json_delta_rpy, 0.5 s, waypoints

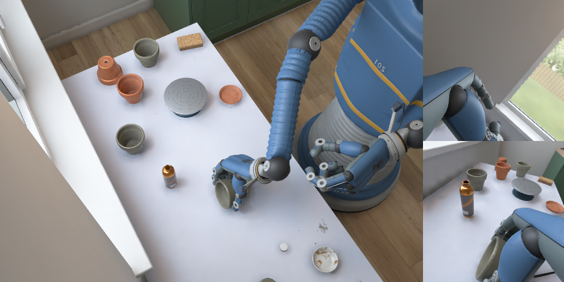R 832 83 58, 33 17 -93, 0 -98 -18, 100, tips 26 10 198, 37 140 200, 7 132 199, -22 132 194. L 664 243 445, 66 -67 -35, -73 -68 -9, 19, tips 29 -43 176, 31 -107 178, 11 -70 120, -18 -64 107. Camera 1178 590 1633, -23 -41 -89, -87 49 0

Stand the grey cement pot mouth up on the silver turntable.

{"right": {"position": {"x": -4.7, "y": -9.6, "z": 21.6}, "rotation": {"roll": -0.1, "pitch": -0.9, "yaw": 0.5}, "grip": 0.55, "thumb": {"thumb_x": 1.1, "thumb_y": 23.4, "thumb_z": -1.2}, "index": {"index_x": -0.1, "index_y": -15.2, "index_z": 0.0}, "middle": {"middle_x": 0.0, "middle_y": -7.9, "middle_z": -1.0}, "ring": {"ring_x": 0.0, "ring_y": -1.3, "ring_z": 0.0}}, "left": {"position": {"x": -1.4, "y": -6.1, "z": -7.6}, "rotation": {"roll": 4.6, "pitch": -0.2, "yaw": -5.4}, "grip": 0.07, "thumb": {"thumb_x": 0.0, "thumb_y": -5.2, "thumb_z": 0.1}, "index": {"index_x": 0.2, "index_y": 7.2, "index_z": 0.1}, "middle": {"middle_x": 0.0, "middle_y": 0.0, "middle_z": 0.2}, "ring": {"ring_x": 0.0, "ring_y": -0.1, "ring_z": 0.3}}}
